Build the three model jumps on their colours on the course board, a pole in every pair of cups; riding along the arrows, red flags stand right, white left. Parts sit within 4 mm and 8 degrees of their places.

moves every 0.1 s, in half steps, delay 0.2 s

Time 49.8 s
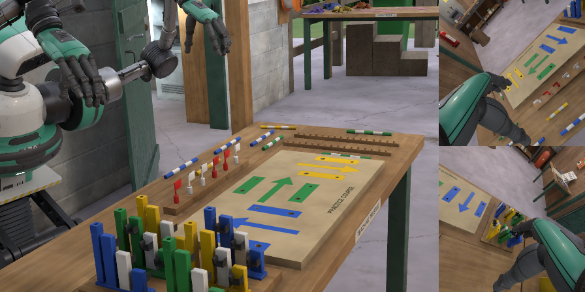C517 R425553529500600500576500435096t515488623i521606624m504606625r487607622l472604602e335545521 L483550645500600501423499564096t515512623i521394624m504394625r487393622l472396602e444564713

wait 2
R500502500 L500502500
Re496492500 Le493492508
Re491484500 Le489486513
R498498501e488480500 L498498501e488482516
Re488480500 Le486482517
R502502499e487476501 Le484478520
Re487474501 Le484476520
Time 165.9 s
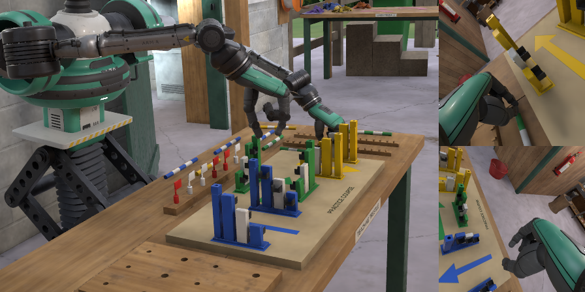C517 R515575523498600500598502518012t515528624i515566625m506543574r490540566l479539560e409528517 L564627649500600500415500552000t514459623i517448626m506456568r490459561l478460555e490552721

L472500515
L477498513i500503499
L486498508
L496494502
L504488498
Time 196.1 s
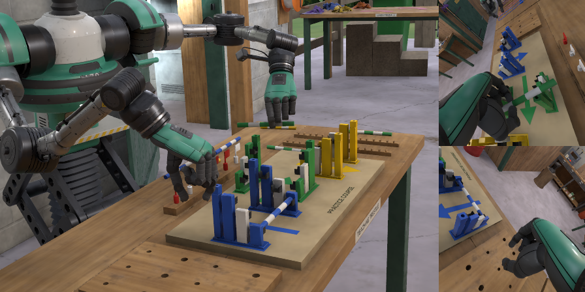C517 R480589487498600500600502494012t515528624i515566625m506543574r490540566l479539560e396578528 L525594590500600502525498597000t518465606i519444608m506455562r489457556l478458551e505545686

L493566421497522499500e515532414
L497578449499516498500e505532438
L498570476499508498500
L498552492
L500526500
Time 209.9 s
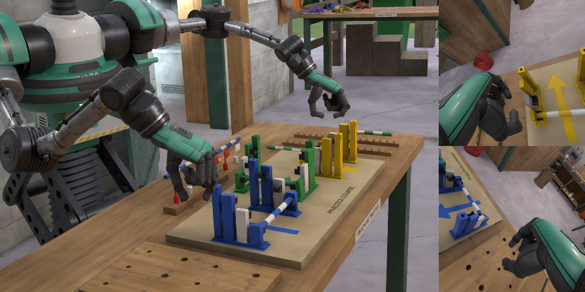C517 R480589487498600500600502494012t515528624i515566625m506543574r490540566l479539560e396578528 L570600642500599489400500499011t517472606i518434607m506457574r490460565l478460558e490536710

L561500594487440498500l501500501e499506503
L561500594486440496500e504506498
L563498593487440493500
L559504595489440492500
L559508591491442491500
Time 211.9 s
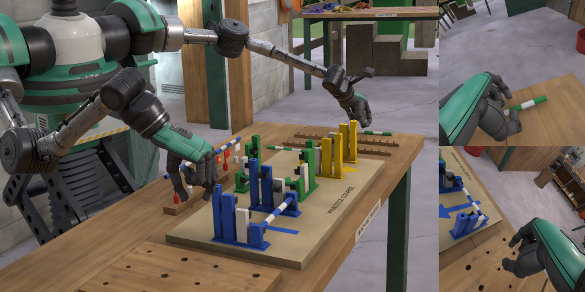C517 R480589487498600500600502494012t515528624i515566625m506543574r490540566l479539560e396578528 L607625696534593485459500409011t517472606i518434607m506457574r490460566l479460559e502549692

L502530499499500498500t500497500i500502500
L500524500t500498500i500501500
L498516501t500496499i500503499m500500497r500500497l500500498
L500508500t500497500i500504500m500499500r499500500l500501501
Li500504501m500500501
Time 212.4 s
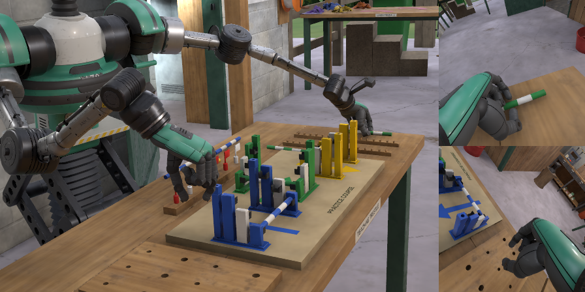C517 R480589487498600500600502494012t515528624i515566625m506543574r490540566l479539560e396578528 L608632696534593484459500409007t518469606i518436607m506457572r490459564l479460558e503552688

Lt500498501i500504501r500500502
Lt500498500i501505500
Lt500498500i501505500
Lt500502500i501505500
Lt500500499i500501499l500500499
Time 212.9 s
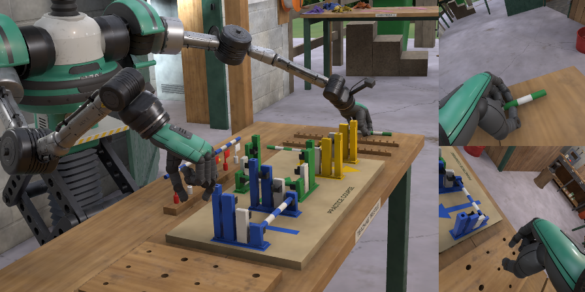C517 R480589487498600500600502494012t515528624i515566625m506543574r490540566l479539560e396578528 L608631696534593485459500409001t518466607i519442608m507457574r490460565l479461560e503553687

Lt500497498i500502498m500500498r500500498l500499498
Lt500494497i500503497m500500497r500500497l501500497
L499504498m500500497r500500497l501499497
L500502500i501504499m500500497r500500497
L500496500m500500497r500500497l500500498
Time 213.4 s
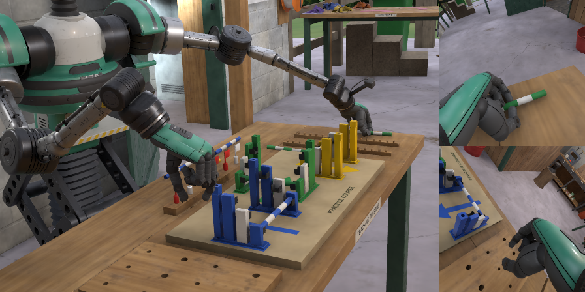C517 R480590487498600500600502494012t515528624i515566625m506543574r490540566l479539560e396578528 L608632696534593484459500409000t518465605i519443606m507457570r490460562l479460556e503553687

L500478500m500500497r500500497l500500498
L499456498500502500500t500497499m500500497r500500497l500500498
L495428496500508500500t501499500i500502499m500500497l500499498
L492408489500514500500m500499498r499499499
L480396477500522500500m500499500l500499500
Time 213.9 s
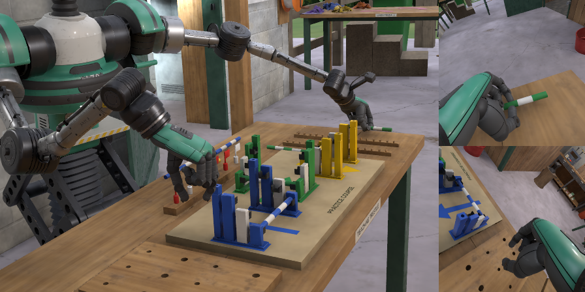C517 R480590487498600500600502494012t515528624i515566625m506543574r490540566l479539560e396578528 L607623695534593484457500410001t517465606i519443607m507457566r491460558l479460554e501548693

L472398461500530500500t500498499r500499501
L458408445500540500500t500497499i500503499r500499500
L451424431500548500500t500496498m500500499r500499499l500500499
L443440422498556501500i501504498m500500498
L438454416499564503500t501495498r500499498l500499498
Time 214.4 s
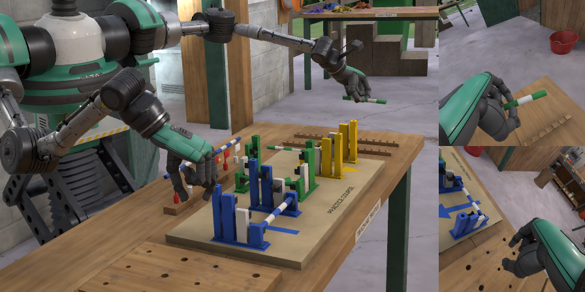C517 R480589487498600500600502494012t515528624i515566625m506543574r490540566l479539560e396578528 L597597681527593474429501430001t518466606i518443608m507456565r490458558l478459553e491538709

L435468410498570501500m500499498
L435480406500574500500t501494498i501505498
L436488405500578500500
L436494405499582503500
L436498405499582503500e505506497
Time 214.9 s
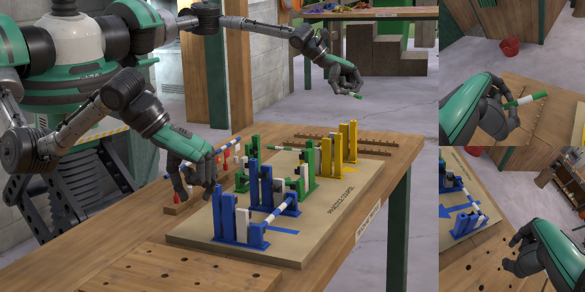C517 R480589487498600500600502494012t515528624i515566625m506543574r490540566l479539560e396578528 L581591660507593465402500481001t518465606i519443608m507455563r490457556l478458551e482534717

L436500405498582501500e514516492
L437500407498582501500e523516483
L437500407498582501500e534510470
L438502404498582501500
L437502402498582501500
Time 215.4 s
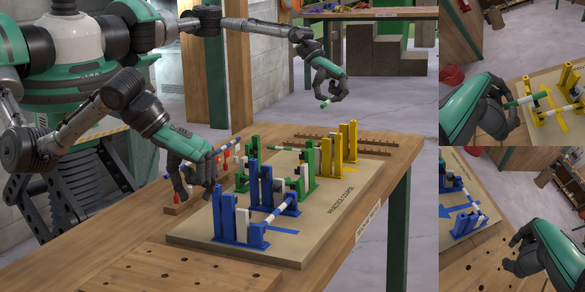C517 R480589487498600500600502494012t515528624i515566625m506543574r490540566l479539560e396578528 L561591633478593472419498559001t518465606i519443608m507455563r490457556l478458551e486536714

L433502400501582502500
L432500401501580502500
L432500401498578501500t500497499i500504498
L432500401498576501500t500498499i500503498m500501502r500500501l501501501
L429502400500572500500i500503499m500501503r500501502l501501502
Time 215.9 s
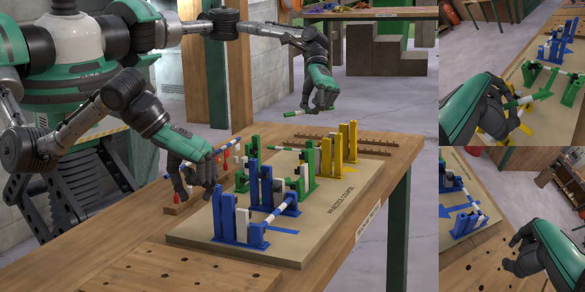C517 R480590487498600500600502494012t515528624i515566625m506543574r490540566l479539560e396578528 L543591608463593494479498598001t518465606i519443608m507455563r490457556l478458551e500539697

L429504400500566500500m500501503r500501503
L431516403500560500500m500500503l500501502e534512392
L434528409500554500500e524512393
L446550427500542500500e513520408
L461564446498530501500i501503498
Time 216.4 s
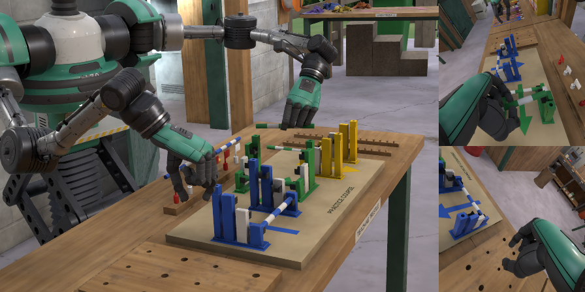C517 R480590487498600500600502494012t515528624i515566625m506543574r490540566l479539560e396578528 L527595585465593514532497595001t518466606i518443608m507456567r490458559l478460554e510542670

L478562473498518501500t501496498i501504497m500500499r500500499l501499499
L492546490500508500500t501495498m500500498r500499498
L499526498i501505498m500500497l500499498
Lt500497499i500503499
Li500502499m499500500
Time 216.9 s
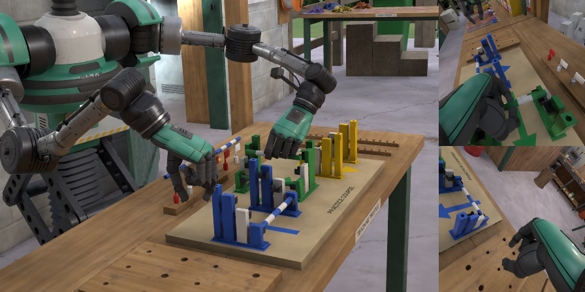C517 R480589487498600500600502494012t515528624i515566625m506543574r490540566l479539560e396578528 L522608578467592520546498589001t518465606i519444608m507456565r490458558l478459553e510548658

Lm500500502r500501501l501501501
Lr500501502l501501502
L501500502m500500502
L502502499500498500500
L502506499
L500510500
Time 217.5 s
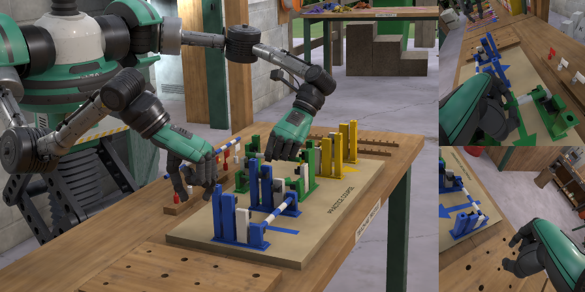C517 R480590487498600500600502494012t515528624i515566625m506543574r490540566l479539560e396578528 L522608578467592519546498589001t518466607i518443608m506456567r490459560l479460554e510548658

L498516501
L498518501
L500518500
L500516500
L500510500
